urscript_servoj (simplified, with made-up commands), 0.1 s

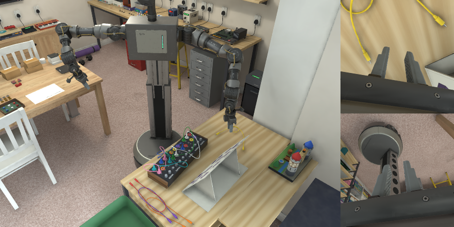R joints 15 93 -44 120 -71 6 -26, 218 -510 1036, -24 20 -95, -62 -79 -1, 24. L joints 77 57 -122 74 -44 -2 32, 481 568 903, 8 9 -99, 98 20 10, 30. Torso joints 925. Base. Camera 1872 293 2115, -78 -8 -62, -9 100 -2
right: servoj([0.2644, 1.6309, -0.7593, 2.0957, -1.2388, 0.0979, -0.4499])
right: rq_move(200)
left: servoj([1.3435, 1.0026, -2.1285, 1.2913, -0.7703, -0.0404, 0.5555])
left: rq_move(186)
set_torso([0.925])
set_base([0.000, 0.000, 0.0000])

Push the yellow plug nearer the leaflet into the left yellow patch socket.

right: servoj([0.2658, 1.6339, -0.7578, 2.0986, -1.2400, 0.1004, -0.4481])
left: servoj([1.3313, 1.0632, -2.1268, 1.3442, -0.6402, -0.1345, 0.2664])
set_torso([0.924])
set_base([0.000, 0.000, -0.0001])
